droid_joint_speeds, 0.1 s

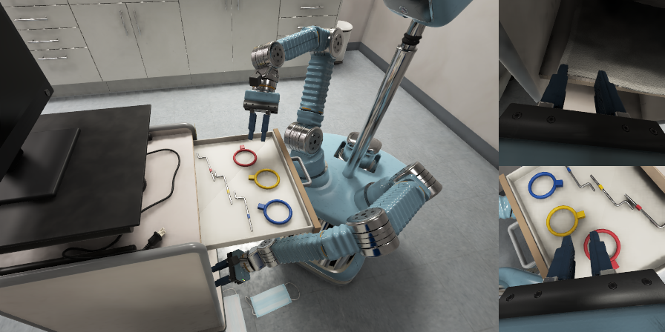R joints 15 -38 8 123 13 55 139, 339 -251 807, 65 28 -71, 40 -92 0, 24. L joints -17 76 17 87 7 -28 134, 610 -233 378, 61 -61 -51, -71 -71 0, 40. Torso joints 186. Camera 812 22 1273, -58 -36 -73, -55 84 2

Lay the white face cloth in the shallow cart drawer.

[0.00, 0.00, 0.00, 0.00, 0.00, 0.00, 0.00, 0.74, -0.01, 0.08, -0.01, -0.15, 0.00, 0.07, -0.01, 0.57, 0.000]
